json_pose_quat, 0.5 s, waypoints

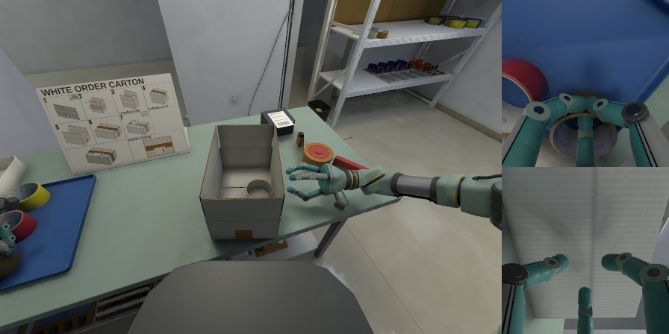R 486 -121 103, 1 100 0, 50 -1 87, 44, tips 0 -30 147, 26 15 146, -26 15 147. L 299 610 49, 0 0 -100, -25 -97 0, 1, tips 0 8 145, 7 -3 144, -9 -5 145. Base. Head 0 46. Camera 105 1 551, 69 0 -72, 0 -100 0
{"right": {"position": [0.486, -0.121, 0.103], "rotation": [0.179, -0.186, -0.682, -0.685], "gripper": 0.044, "thumb": [0.000, -0.030, 0.147], "index": [0.026, 0.015, 0.146], "middle": [-0.026, 0.015, 0.147]}, "left": {"position": [0.299, 0.610, 0.049], "rotation": [0.001, 0.992, -0.125, 0.002], "gripper": 0.001, "thumb": [0.000, 0.008, 0.145], "index": [0.007, -0.003, 0.144], "middle": [-0.009, -0.005, 0.145]}, "base": [0.000, 0.000, 0.000], "head": [-0.001, 0.800]}

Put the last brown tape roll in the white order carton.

{"left": {"position": [0.315, 0.569, 0.144], "gripper": 0.003, "thumb": [0.000, -0.004, 0.137], "index": [-0.010, 0.002, 0.134], "middle": [0.012, 0.008, 0.130]}, "head": [0.002, 0.800]}
